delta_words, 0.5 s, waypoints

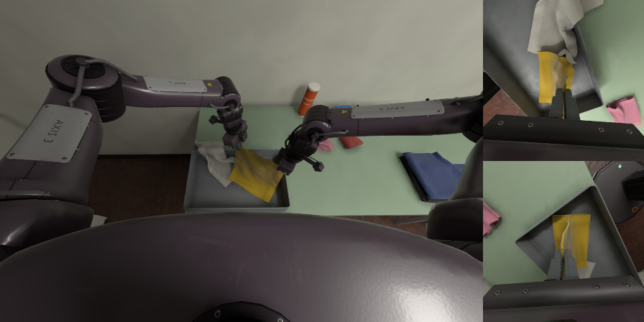R 166 597 285, -6 99 10, -49 6 -87, 4. L -11 598 384, 14 99 -2, 48 -5 87, 3. Base. Head 0 62. Camera 850, 0 89 47, 100 0 0

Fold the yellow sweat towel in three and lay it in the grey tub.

R right 14 down 35 away 29 tipright 1 open 2 L right 15 down 35 away 28 tipaway 1 tipleft 1 close 3 B500500500
